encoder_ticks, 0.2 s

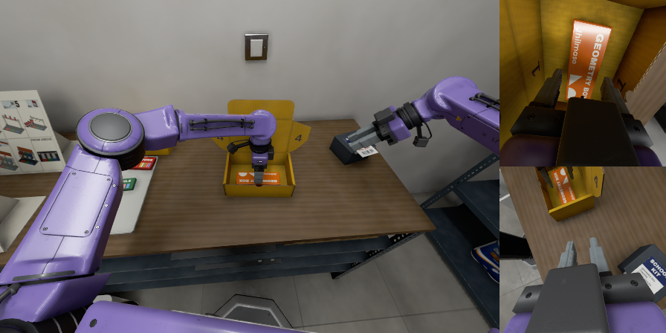R joints 117 54 62 75 -8 -89 -48, 587 -256 200, 5 65 -75, 100 -9 -1, 26. L joints 108 12 62 76 -42 -86 -3, 554 30 56, 0 0 -100, -99 -10 0, 69. Torso joints 717. Base. Head 7 49. Camera 128 9 580, 65 8 -76, 12 -99 0
3380,2659,2750,2902,1957,1036,1507,26,3272,2183,2754,2910,1575,1073,2010,69,717,0,0,2048,2127,2609

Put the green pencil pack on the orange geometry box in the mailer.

3381,2658,2750,2902,1957,1035,1507,26,3334,2233,2776,2948,1627,1005,2029,69,717,0,0,2048,2127,2609
